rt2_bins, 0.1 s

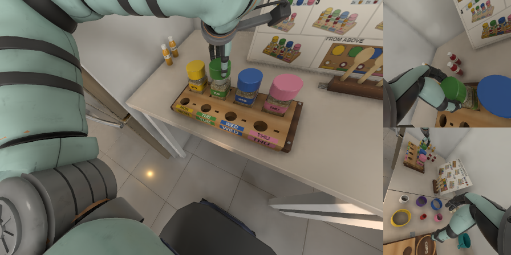R 505 -504 1091, 0 0 -100, 68 74 0, 64, tips 12 1 105, 18 78 105, 4 78 105. L 545 185 930, 0 0 -100, -76 -65 0, 51, tips 13 -7 104, 18 -71 105, 3 -71 105. Base. Head 33 40. Camera 252 45 1151, 35 42 -84, 51 -84 -20

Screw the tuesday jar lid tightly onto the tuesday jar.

0 128 128 128 128 128 128 52 128 128 128 128 128 128 128 128 128 128 128 125 128 128 128 141 128 128 128 128 128 128 128 128 128 128 128 128 128 128
